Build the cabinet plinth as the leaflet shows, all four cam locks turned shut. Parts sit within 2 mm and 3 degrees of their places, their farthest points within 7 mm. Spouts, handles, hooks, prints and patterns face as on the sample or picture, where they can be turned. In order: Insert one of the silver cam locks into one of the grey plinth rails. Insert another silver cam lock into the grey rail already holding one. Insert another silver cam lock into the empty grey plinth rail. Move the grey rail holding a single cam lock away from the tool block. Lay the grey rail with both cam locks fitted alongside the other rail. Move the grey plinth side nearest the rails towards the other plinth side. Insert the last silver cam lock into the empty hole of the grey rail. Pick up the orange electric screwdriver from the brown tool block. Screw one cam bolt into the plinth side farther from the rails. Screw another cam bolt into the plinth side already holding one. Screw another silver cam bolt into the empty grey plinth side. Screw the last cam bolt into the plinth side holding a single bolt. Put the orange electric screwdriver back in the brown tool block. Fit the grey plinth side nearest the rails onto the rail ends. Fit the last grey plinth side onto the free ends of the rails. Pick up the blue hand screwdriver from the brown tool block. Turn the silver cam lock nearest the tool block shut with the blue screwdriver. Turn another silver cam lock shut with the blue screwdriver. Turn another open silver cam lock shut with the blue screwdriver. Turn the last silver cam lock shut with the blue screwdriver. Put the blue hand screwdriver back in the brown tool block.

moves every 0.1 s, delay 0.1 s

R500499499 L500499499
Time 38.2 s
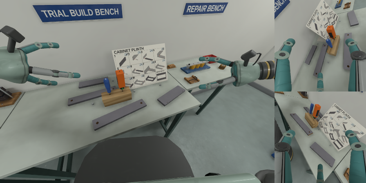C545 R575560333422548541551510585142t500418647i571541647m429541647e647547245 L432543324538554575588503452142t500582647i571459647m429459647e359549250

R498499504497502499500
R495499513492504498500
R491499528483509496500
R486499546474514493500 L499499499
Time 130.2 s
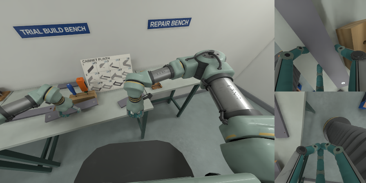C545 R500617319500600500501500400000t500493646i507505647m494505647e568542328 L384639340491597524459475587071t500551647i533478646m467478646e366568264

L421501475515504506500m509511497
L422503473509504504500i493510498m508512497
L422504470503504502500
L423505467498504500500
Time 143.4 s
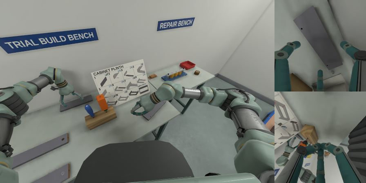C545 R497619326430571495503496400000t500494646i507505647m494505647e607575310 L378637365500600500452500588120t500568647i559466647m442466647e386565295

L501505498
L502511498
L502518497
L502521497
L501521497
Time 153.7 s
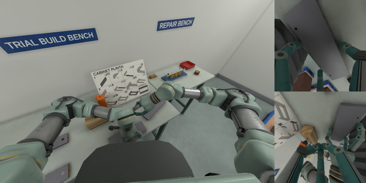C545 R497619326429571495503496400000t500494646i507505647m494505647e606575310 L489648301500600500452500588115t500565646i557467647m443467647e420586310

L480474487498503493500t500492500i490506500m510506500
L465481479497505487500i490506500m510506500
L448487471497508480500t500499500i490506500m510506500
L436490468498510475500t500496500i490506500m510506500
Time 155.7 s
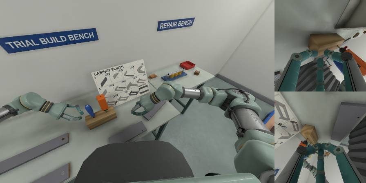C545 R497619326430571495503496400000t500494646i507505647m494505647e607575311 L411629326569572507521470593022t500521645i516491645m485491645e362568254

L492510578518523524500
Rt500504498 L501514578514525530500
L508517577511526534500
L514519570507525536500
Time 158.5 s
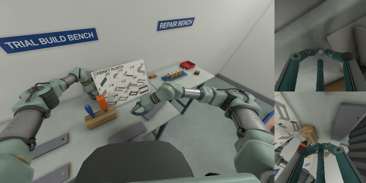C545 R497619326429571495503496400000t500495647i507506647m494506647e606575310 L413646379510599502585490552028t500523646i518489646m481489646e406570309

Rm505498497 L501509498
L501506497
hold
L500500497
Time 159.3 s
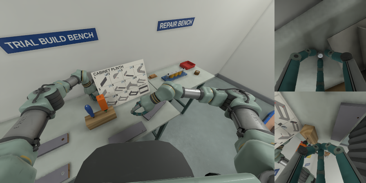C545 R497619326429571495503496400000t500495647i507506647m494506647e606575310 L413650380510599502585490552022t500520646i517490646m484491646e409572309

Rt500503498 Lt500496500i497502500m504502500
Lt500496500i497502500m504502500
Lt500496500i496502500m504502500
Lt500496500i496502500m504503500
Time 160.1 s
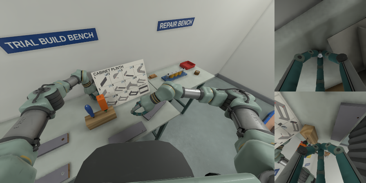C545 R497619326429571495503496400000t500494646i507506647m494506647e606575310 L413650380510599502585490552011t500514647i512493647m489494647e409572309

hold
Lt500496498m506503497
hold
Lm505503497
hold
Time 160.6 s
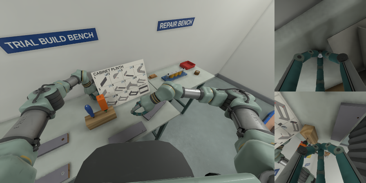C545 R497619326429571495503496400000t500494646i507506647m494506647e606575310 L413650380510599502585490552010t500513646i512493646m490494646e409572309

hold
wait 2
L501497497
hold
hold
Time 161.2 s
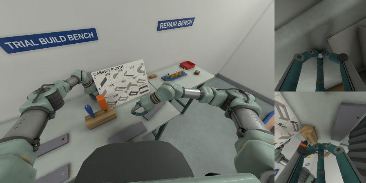C545 R497619326429571495503496400000t500494646i507506647m494506647e606575310 L413650380510599502585490552010t500513646i512493646m490494646e409572309

hold
L499498493500500501500
L497498489500500502500
L495498485499500504500
L495497484499500504500
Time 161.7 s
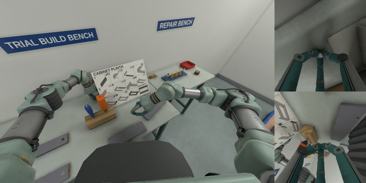C545 R497619326429571495503496400000t500494646i507506647m494506647e606575310 L412650379509600502585491552010t500513646i512493646m490494646e407572308

L495497484499500505500
L495497484499500505500
L495498484499500505500
L495498485499500504500
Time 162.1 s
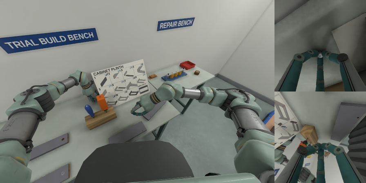C545 R497619326429571495503496400000t500494646i507506647m494506647e607575310 L411649374504600501586496552010t500513646i512493646m490494646e401571305

L497498489
Lt500497498i496503497m504502498
Lt500499499i499501499m501501499
Lt500501500i501500500m499500500
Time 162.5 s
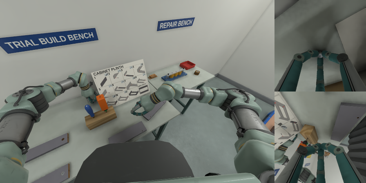C545 R497619326429571495503496400000t500494646i507506647m494506647e606575310 L409649371501600500586499552010t500513646i512493646m490494646e397570303

L501499498t500502500i502499500m498499500
Lt500503500i503498500m497498500
Lt500503500
Lm497498500
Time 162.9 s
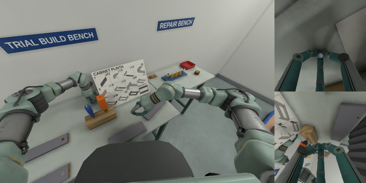C545 R497619326429571495503496400000t500494646i507506647m494506647e606575310 L409649371501600500586499552014t500516646i514492646m488493646e397570303

Lt500502500
Ri496497498 Li501499501m498499501
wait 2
Lm499500500
hold
L500498500
hold
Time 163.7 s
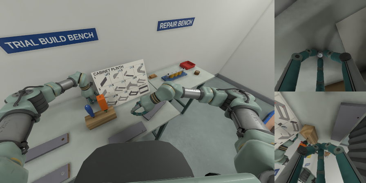C545 R497619326429571495503496400000t500494646i507506647m494506647e606575310 L409649371501600500586499552021t500519646i516490647m484491647e397570303

hold
hold
hold
L501501499500500501500
L501503499
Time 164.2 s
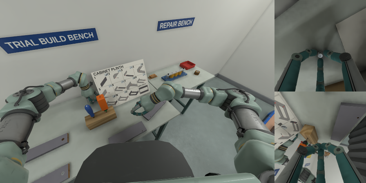C545 R497619326429571495503496400000t500494646i507506647m494506647e606575310 L409649371501600500586499552022t500519646i516490647m484491647e398570303

hold
L500501498
hold
Lm500499500
hold
Li501500500
L500499498
L500496498
Ri495497497 L500495498t500496500i496503500m504502500
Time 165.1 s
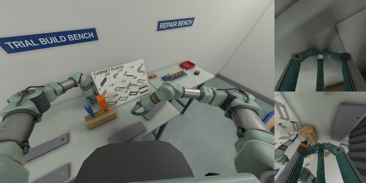C545 R497619326429571495503496400000t500494646i507506647m494506647e606575310 L409650371500600500586500552021t500519646i516490646m484491646e398570304

Li496502500
L501496498t500496501i496502500
L501497498t500496501i496502500m504503500
Lt500496500i496502500m504502500
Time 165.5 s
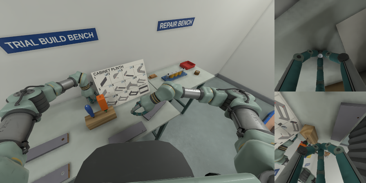C545 R497619326429571495503496400000t500494646i507506647m494506647e606575310 L409649371500600500586500552013t500514647i513493647m487493647e398570304

Lt500494500i495503500m504503500
Lt500497498i496502498m503502498
Lt500494496i493505495m507504495
L500497498t500495496
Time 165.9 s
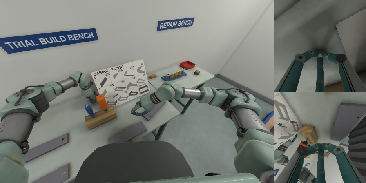C545 R497619326429571495503496400000t500494646i507506647m494506647e606575310 L409649371500600500586500552011t500513647i511493648m488493647e398570304

L500494498
L500491498i493504496
L501490498
L501491498
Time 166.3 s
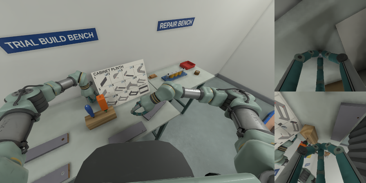C545 R497619326429571495503496400000t500494646i507506647m494506647e606575310 L409648371500600500586500552010t500513646i511494646m489493646e397569303

hold
hold
hold
hold
L500490499500500501500
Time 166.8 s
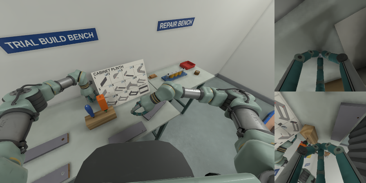C545 R497619326429571495503496400000t500494646i507506647m494506647e606575310 L409646371500600500586500552010t500513646i511493646m489493646e397568303

L499483498500501502500
L495478495501505508500
L489479490501510515500
L482483484501517524500
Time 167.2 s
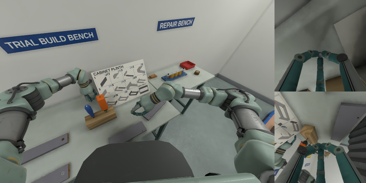C545 R497619326429571495503496400000t500494646i507506647m494506647e606575310 L408642370495600501587504549010t500513646i511493646m489493646e396565303

L476487477501523530500
L472490468499529533500
L469492458496534533500
L468495446491539529500
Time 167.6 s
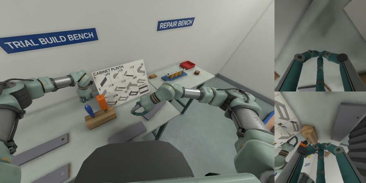C545 R497619326429571495503496400000t500494646i507506647m494506647e606575310 L399638363465593506591532526010t500513646i511493646m489493646e391558301

L469497436486543523500
L473499428481546515500
L478499423477547507500
L484500421475547499500
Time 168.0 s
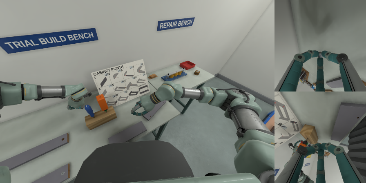C545 R497619326429571495503496400000t500494646i507506647m494506647e606575310 L389637344448584515581554477010t500513646i511493646m489493646e382550292

L489500421474547492500e452497428
L494499425474547486500e452508416
L498498430476547482500e459516412
L500496436479546480500e469516416
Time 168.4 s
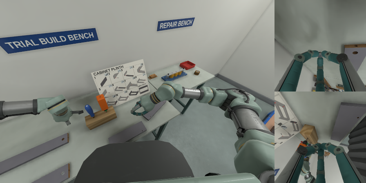C545 R497619326429571495503496400000t500494646i507506647m494506647e607575311 L386638317467593513555530422010t500513646i511493646m489493646e364549264

L503496443482543479500e479513426
L504496453485537480500
L505497463488531482500
L504503475492522487500
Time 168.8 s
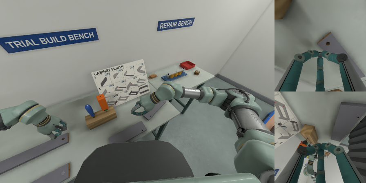C545 R497619327430571495503496400000t500494646i507506647m494506647e607575311 L387637301492600504521506402010t500513646i511493646m489493646e358552242

L503508484495514492500
L502508491
hold
hold
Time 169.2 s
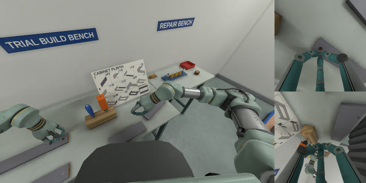C545 R497619327430571495503496400000t500494646i507506647m494506647e607575311 L388639297500600501509501400010t500513646i511493646m489493646e358553239

hold
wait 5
L501499500
hold
hold
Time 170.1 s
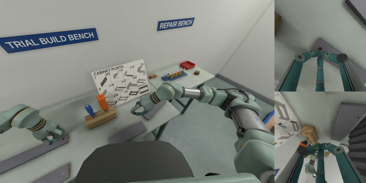C545 R497619326430571495503496400000t500494646i507506647m494506647e607575311 L388640297500600500509500400010t500513646i511493646m489493646e358553239

hold
L503504499500500499500
L504509499
L504511499
L503509499
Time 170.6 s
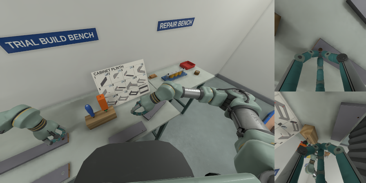C545 R497619327430571495503496400000t500494646i507506647m494506647e607575311 L388641297500600500509500400010t500513646i511493646m489493646e358553240

L502507499
L502506499
L501506499
L501505499
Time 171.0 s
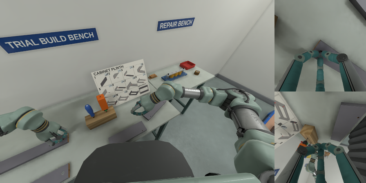C545 R497619326430571495503496400000t500494646i507506647m494506647e607575311 L389644297501600500509500400010t500513646i511493646m489493646e358554241

L501503499
hold
hold
hold
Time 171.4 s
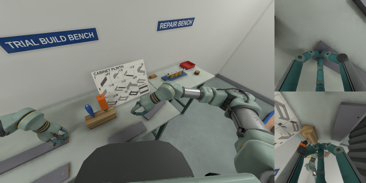C545 R497619326430571495503496400000t500494646i507506647m494506647e607575311 L389646297501600500509500400010t500513646i511494646m489493646e358554242

hold
L501493499
L501486499499500501500
L501480499
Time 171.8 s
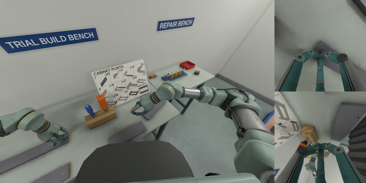C545 R497619327430571495503496400000t500494646i507506647m494506647e607575311 L389645297501600500509500400010t500513646i511493646m489493646e358554242

L501479499
L501486498
L501494498
hold
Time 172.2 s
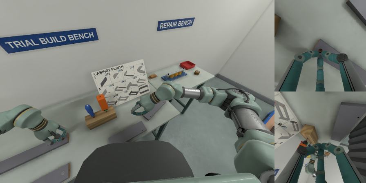C545 R497619326430571495503496400000t500494646i507506647m494506647e607575311 L389640297500600500509500400010t500513646i511493646m489493646e358553240

L501500499
hold
L501499499
hold
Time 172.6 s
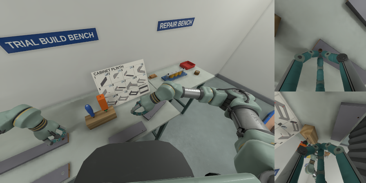C545 R497619326430571495503496400000t500494646i507506647m494506647e607575311 L389640297500600499509499400010t500513646i511493646m489493646e358553240

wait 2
L501503499501502500500
L501507498501503500500
L501509498
L501508499
L501507499500501500500
